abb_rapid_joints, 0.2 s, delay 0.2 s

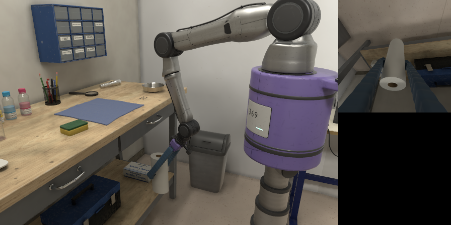R joints 61 97 107 0 -57 0, 348 -579 470, 27 -49 -83, 88 48 0, 90. Torso joints 318. Camera 753 719 1314, -33 -89 -32, -94 35 0
MoveAbsJ [61.4,96.6,106.7,-0.3,-57.2,-0.1], vmax, fine, tool0;
g_MoveTo 90.2;
Set_torso [317.5];

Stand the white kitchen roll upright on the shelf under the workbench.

MoveAbsJ [61.5,98.8,96.2,-0.5,-50.2,-0.1], vmax, fine, tool0;
g_MoveTo 81.9;
